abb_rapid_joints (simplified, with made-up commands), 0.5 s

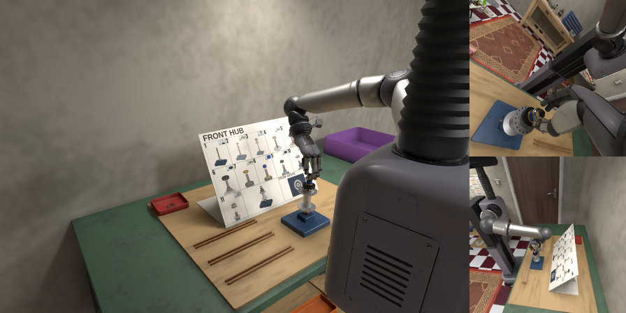R joints 129 61 31 79 -46 -102 -146, 395 -359 183, 0 1 -100, -87 50 0, 24, tips 13 21 105, 20 58 105, 5 58 105, -8 34 55. Torso joints 844. Base. Camera -14 341 549, 67 -65 -37, -70 -72 -1
MoveAbsJ [128.7,60.5,31.5,79.1,-45.8,-102.5,-146.2], v10, fine, tool0;
g_MoveTo 24.3;
Set_thumb [13.1,20.9,104.8];
Set_index [20.1,57.7,105.5];
Set_middle [5.3,57.8,104.9];
Set_ring [-8.3,34.1,55.3];
Set_torso [843.8];
Set_base [0.0,0.0,0.0];

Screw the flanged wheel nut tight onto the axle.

MoveAbsJ [129.0,60.7,31.4,79.6,-45.9,-102.2,-145.7], v10, fine, tool0;
g_MoveTo 11.4;
Set_thumb [12.3,28.5,104.8];
Set_index [20.2,49.6,105.5];
Set_middle [5.3,51.1,105.4];
Set_ring [-8.4,34.2,54.9];
Set_base [-0.1,0.1,0.0];
